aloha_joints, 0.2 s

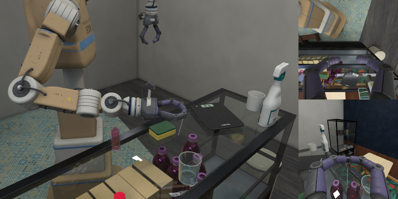R joints -32 36 32 108 -8 0 135, 412 -576 202, 99 -14 -6, -14 -99 0, 4, tips 0 -11 129, 0 10 130. L joints 128 -13 -123 76 -57 46 37, 396 21 262, 0 0 -100, 82 57 0, 36, tips 0 27 130, 0 -26 130. Torso joints 629. Camera 170 -1243 585, 16 88 -45, 99 -17 2
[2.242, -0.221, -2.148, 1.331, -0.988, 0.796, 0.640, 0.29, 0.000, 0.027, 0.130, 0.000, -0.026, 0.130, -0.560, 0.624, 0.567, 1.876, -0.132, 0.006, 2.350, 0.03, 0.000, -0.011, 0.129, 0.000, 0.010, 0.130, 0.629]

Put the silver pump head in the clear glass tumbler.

[2.243, -0.221, -2.148, 1.331, -0.988, 0.797, 0.640, 0.29, 0.000, 0.028, 0.130, 0.000, -0.026, 0.130, -0.536, 0.673, 0.609, 1.748, -0.135, 0.040, 2.382, 0.00, 0.000, -0.006, 0.126, 0.000, 0.001, 0.125, 0.629]
